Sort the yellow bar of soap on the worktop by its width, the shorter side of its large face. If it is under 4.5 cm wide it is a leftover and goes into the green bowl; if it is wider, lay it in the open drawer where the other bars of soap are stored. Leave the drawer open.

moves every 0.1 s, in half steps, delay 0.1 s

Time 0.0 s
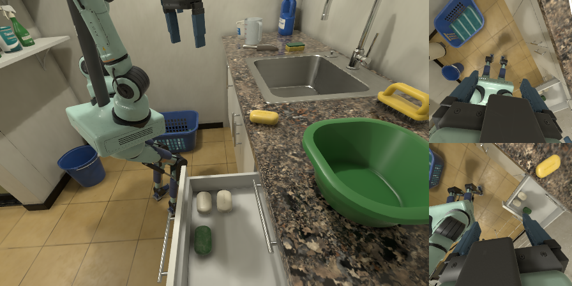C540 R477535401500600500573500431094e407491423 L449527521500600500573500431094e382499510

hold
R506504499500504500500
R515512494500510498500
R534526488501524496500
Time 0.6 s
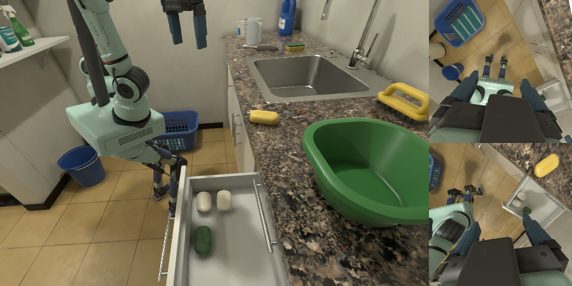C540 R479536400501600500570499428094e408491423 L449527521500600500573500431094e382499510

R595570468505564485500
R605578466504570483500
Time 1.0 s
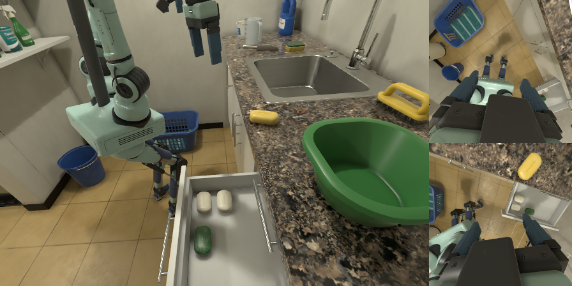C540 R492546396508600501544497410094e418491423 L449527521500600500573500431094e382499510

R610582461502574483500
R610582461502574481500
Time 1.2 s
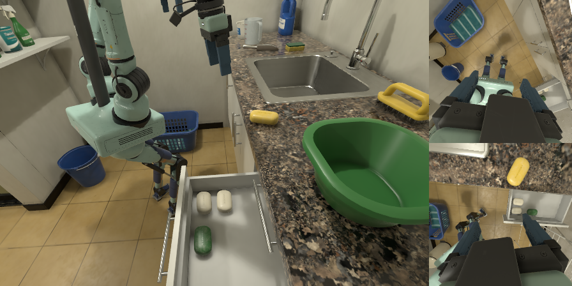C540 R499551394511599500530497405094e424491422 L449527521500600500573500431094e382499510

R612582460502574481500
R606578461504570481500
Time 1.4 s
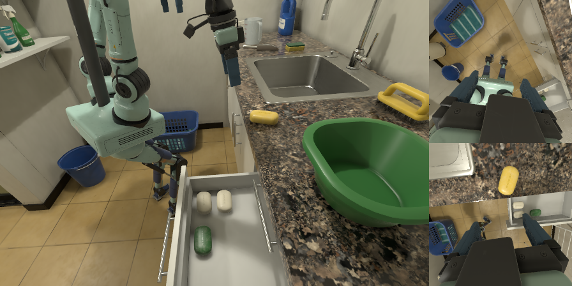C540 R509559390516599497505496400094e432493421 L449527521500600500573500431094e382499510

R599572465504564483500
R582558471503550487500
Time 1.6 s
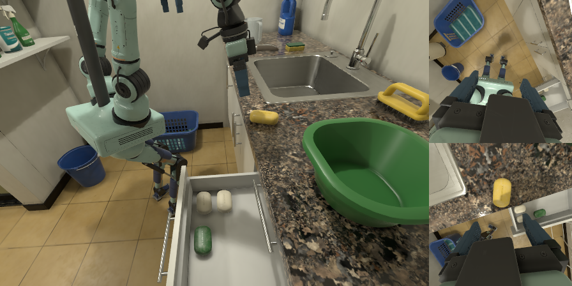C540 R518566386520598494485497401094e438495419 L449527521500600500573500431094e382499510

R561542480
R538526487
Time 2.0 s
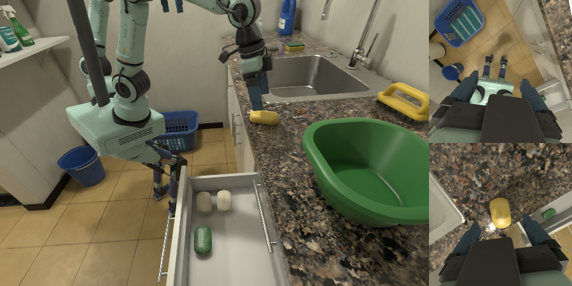C540 R528573383524597491464500407094e448499417 L449527521500600500573500431094e382499510

hold
hold
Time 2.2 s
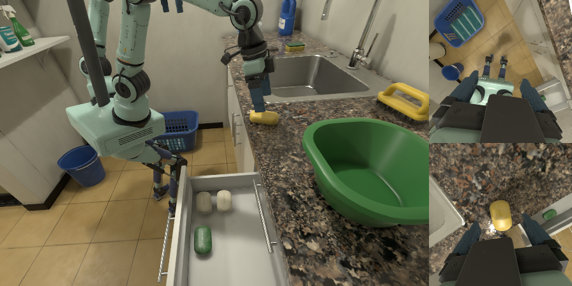C540 R530574382524597491464500407094e449499416 L449527521500600500573500431094e382499510

R498502500
R500512500
R502526500
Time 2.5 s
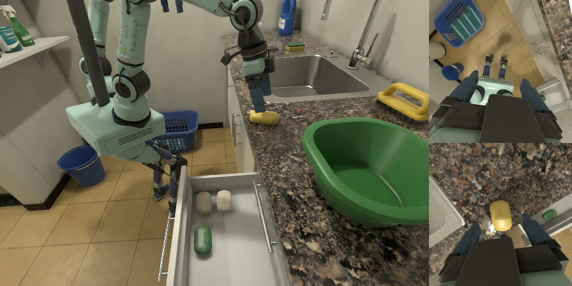C540 R530575382524597491464500407094e449499416 L449527521500600500573500431094e382499510

R508552498
R509572496
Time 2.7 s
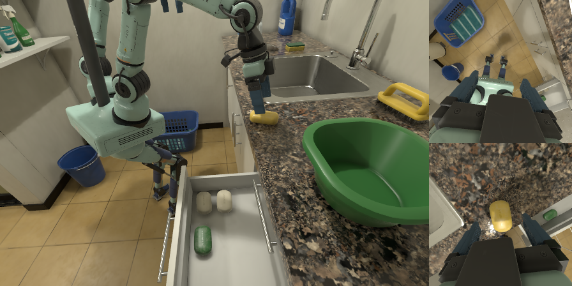C540 R530576382524597491464500407094e449499416 L449527521500600500573500431094e382499510

R509572496
R507558496
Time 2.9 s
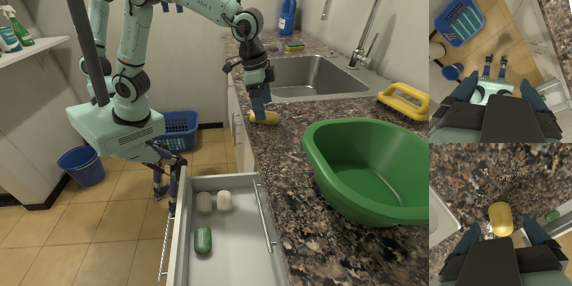C540 R531582382524597491464500407094e451500416 L449527521500600500573500431094e382499510

R504534499
hold
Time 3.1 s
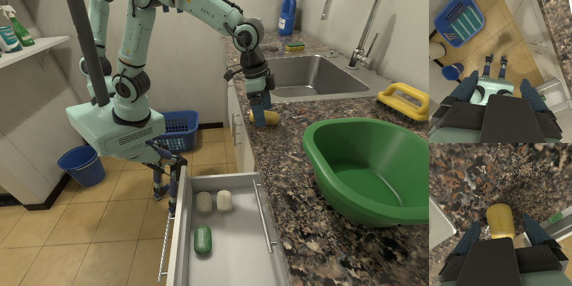C540 R531586382524597491464500407094e453502415 L449527521500600500573500431094e382499510

hold
hold
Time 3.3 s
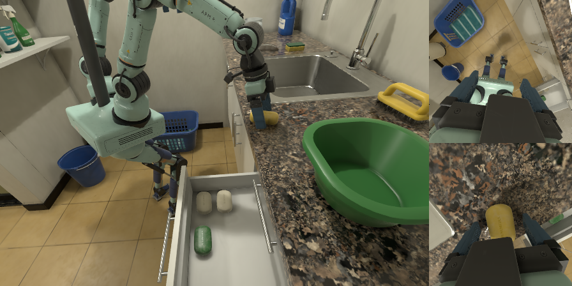C540 R531588382524597491464500407094e454502415 L449527521500600500573500431094e382499510

hold
R500500500500500500460
R500500500500500500460
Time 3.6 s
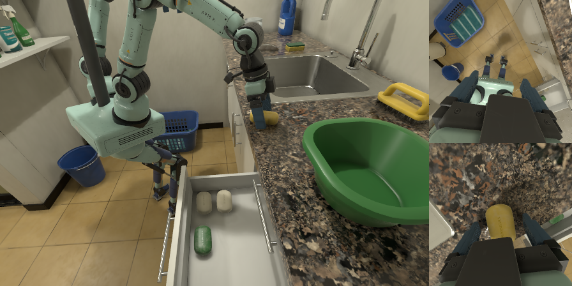C540 R531588382524597491464500407094e454502415 L449527521500600500573500431094e382499510

R500500500500500500460
R500500500500500500460
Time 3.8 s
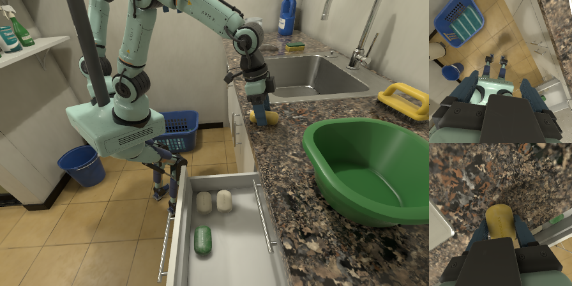C540 R531588382524597491464500407056e454502415 L449527521500600500573500431094e382499510

R500500500500500500490
R500500500500500500490
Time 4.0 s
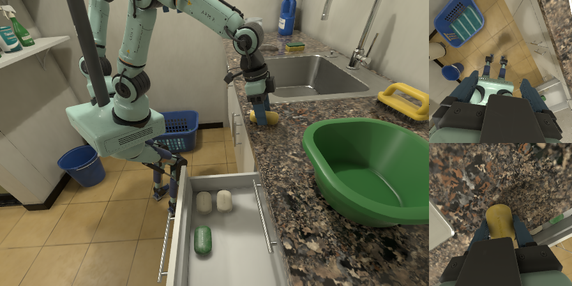C540 R531588382524597491464500407054e454502415 L449527521500600500573500431094e382499510

R500494500500500500490
R498484500500500500490
R496466501
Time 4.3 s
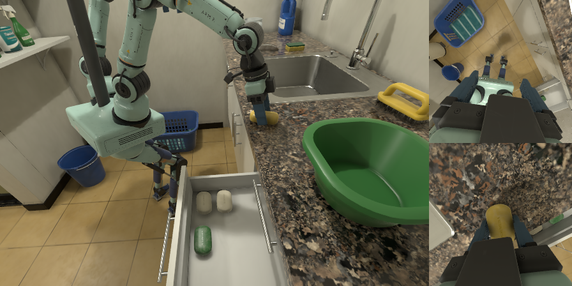C540 R531588382524597491464500407053e454502415 L449527521500600500573500431094e382499510

R492442502
R493434504
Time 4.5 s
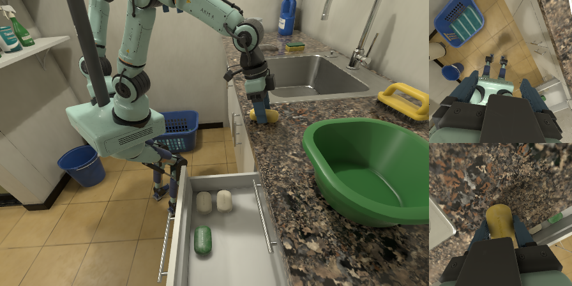C540 R531586382524597491464500407053e453502415 L449527521500600500573500431094e382499510

R493438504
R495458503
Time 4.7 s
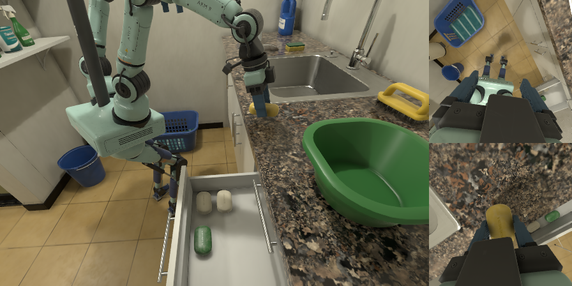C540 R531581382524597491464500407053e451500416 L449527521500600500573500431094e382499510

hold
R498490500
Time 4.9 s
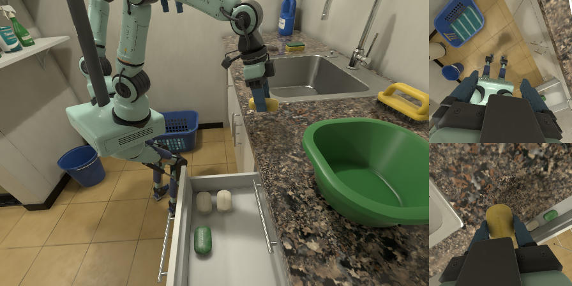C540 R530577382524597491464500407053e450500416 L449527521500600500573500431094e382499510

hold
hold
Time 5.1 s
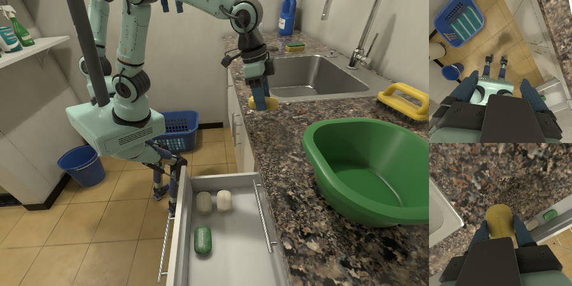C540 R530576382524597491464500407053e449499416 L449527521500600500573500431094e382499510

hold
R493500489500502500500
R484500475
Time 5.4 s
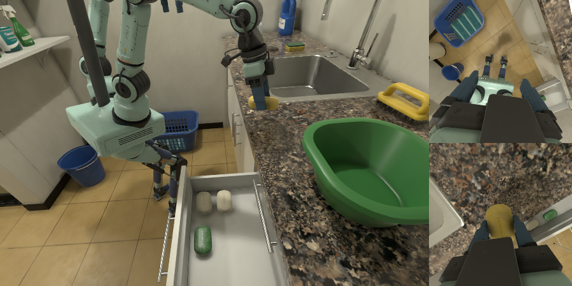C540 R530576382524597491464500407053e449499416 L449527521500600500573500431094e382499510

R466500448
R450500423500504500500
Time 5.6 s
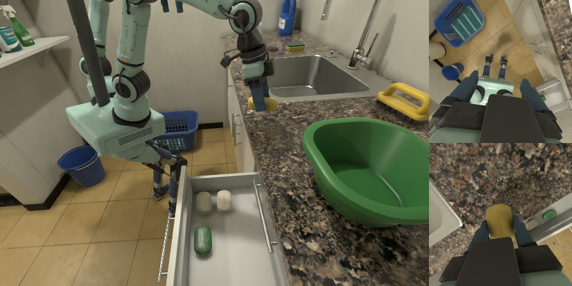C540 R529576380524597491463500407053e449499416 L449527521500600500573500431094e382499510

R434500398
R424500384500506500500
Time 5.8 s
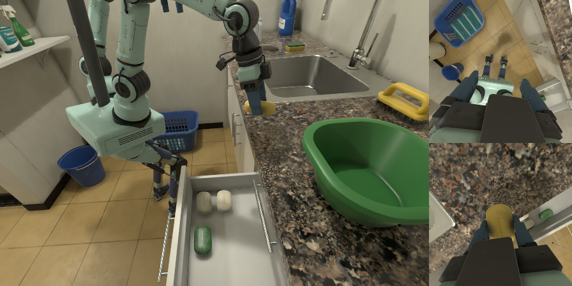C540 R525576374524597490462500407053e448499416 L449527521500600500573500431094e382499510

R419498377500506500500
R416500374500506500500
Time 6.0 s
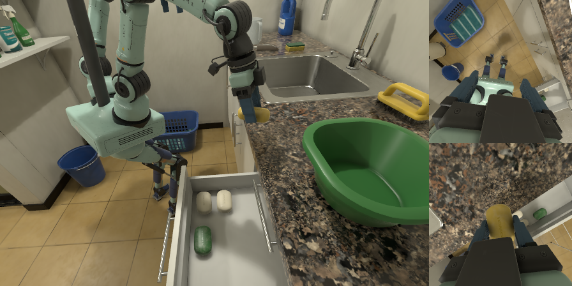C540 R519576365524597490461500408053e448499415 L449527521500600500573500431094e382499510

R416500374498506500500
R418504373498506500500
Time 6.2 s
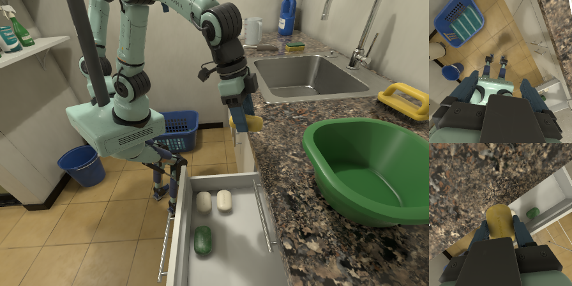C540 R514576358524597490460501408053e448499414 L449527521500600500573500431094e382499510

R423520376498506500500
R428544383500506500500
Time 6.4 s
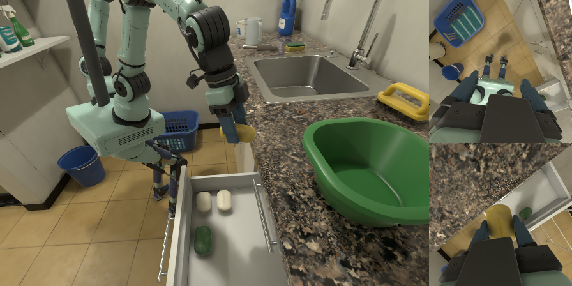C540 R506576345523597489458500409053e450500412 L449527521500600500573500431094e382499510

R445578402e538542442
R464606424500504500500
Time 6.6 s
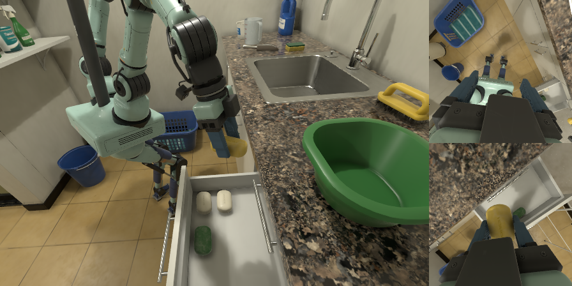C540 R500580336523597489457500410053e453503408 L449527521500600500573500431094e382499510

R485628450
R500642471498504500500
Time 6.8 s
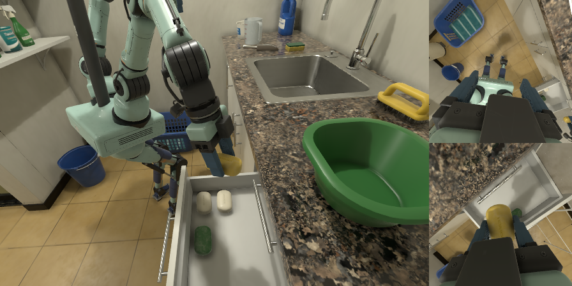C540 R497588330523597489456500410053e456507403 L449527521500600500573500431094e382499510

R507648486
R510650491
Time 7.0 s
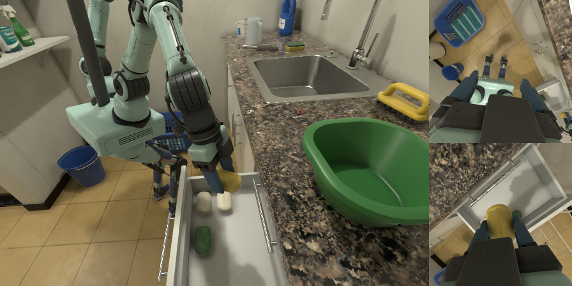C540 R497600328523597489455500411053e459511399 L449527521500600500573500431094e382499510

R513648493500502500500
R513648493
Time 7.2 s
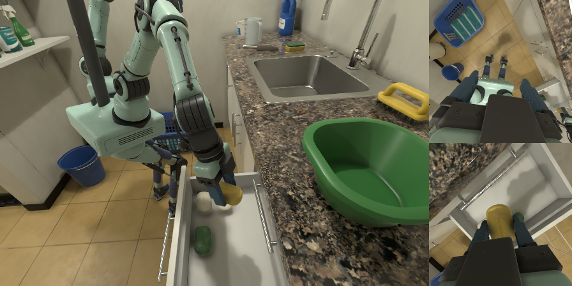C540 R498609327523597488455500411053e462515396 L449527521500600500573500431094e382499510

R515648494500502500500
R513648493
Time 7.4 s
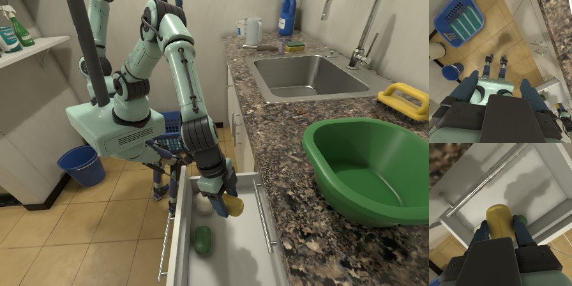C540 R499620326523597488454500411053e466521392 L449527521500600500573500431094e382499510

R513648493500502500500
R513646493
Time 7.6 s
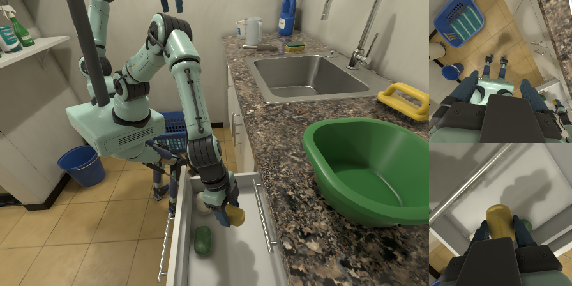C540 R500635326522597488454500411053e468527388 L449527521500600500573500431094e382499510

R513632495500502498500
R511612493
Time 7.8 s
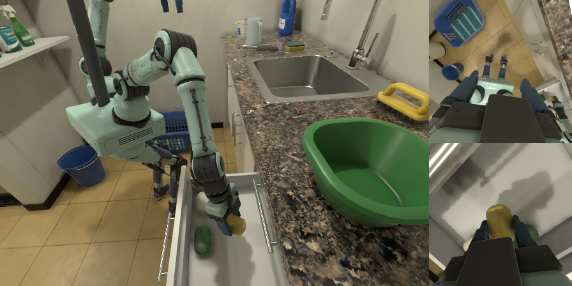C540 R501647325522597488453500411053e471535383 L449527521500600500573500431094e382499510

R509582494
R507556496
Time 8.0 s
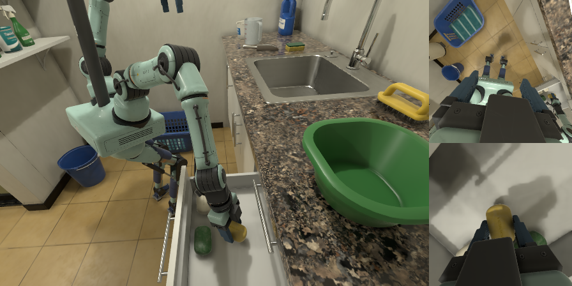C540 R502656325523597488453500412053e472542380 L449527521500600500573500431094e382499510

R506530499
hold
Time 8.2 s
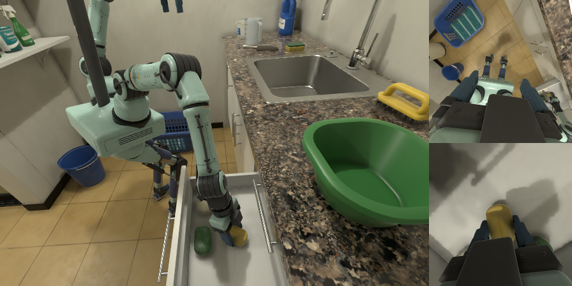C540 R503660324523597488453500412053e472546378 L449527521500600500573500431094e382499510

hold
hold
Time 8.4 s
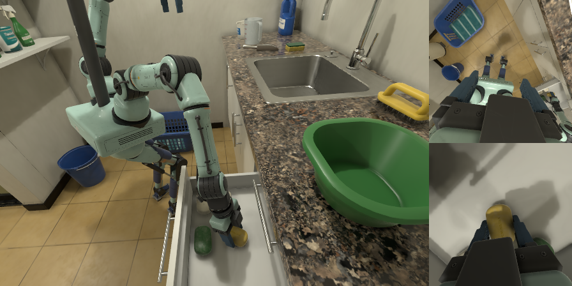C540 R503661324523596487453500412053e472547378 L449527521500600500573500431094e382499510

R502502502
R502500502500500500524
hold
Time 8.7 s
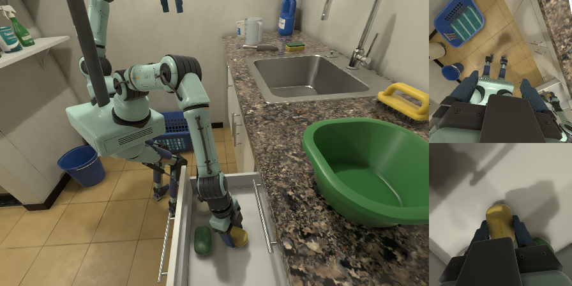C540 R503661324523596487453500412053e472547378 L449527521500600500573500431094e382499510

hold
hold
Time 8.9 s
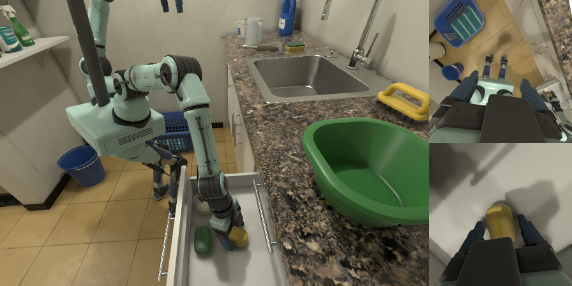C540 R503661324523597488453500412077e473548378 L449527521500600500573500431094e382499510

R498496500
R496490501
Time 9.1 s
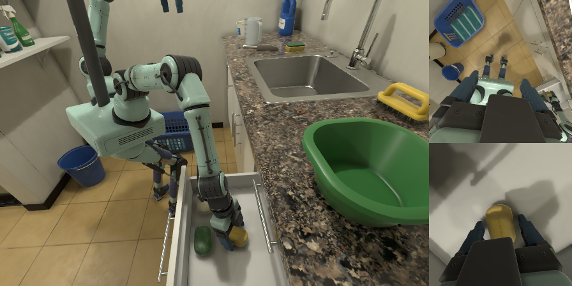C540 R503661324523596487453500412077e473547378 L449527521500600500573500431094e382499510

R495476503
R491448506
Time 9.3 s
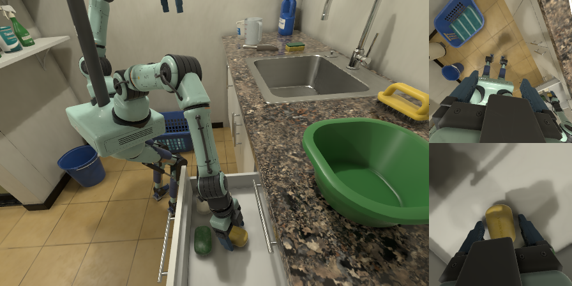C540 R503660324523596487453500412077e472547378 L449527521500600500573500431094e382499510

R485416507502500500506
R479386509
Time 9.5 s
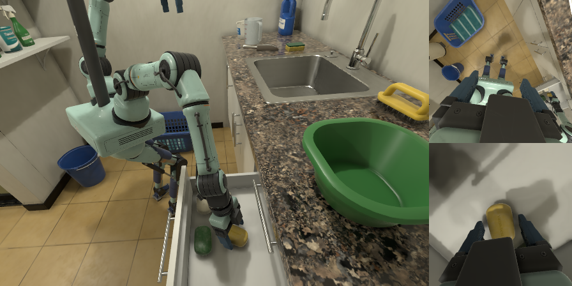C540 R503658325523596487453500412077e472545379 L449527521500600500573500431094e382499510

R476368512500500502505
R474360514
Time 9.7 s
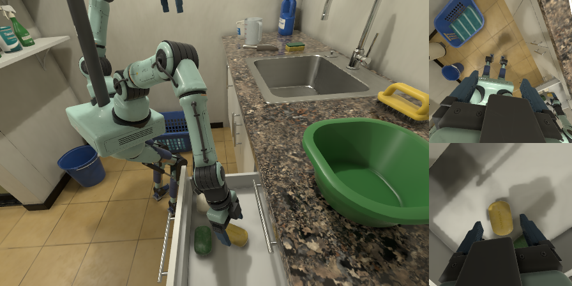C540 R501650325523596488453500412083e471538381 L449527521500600500573500431094e382499510

R475358516500500502505
R474364514
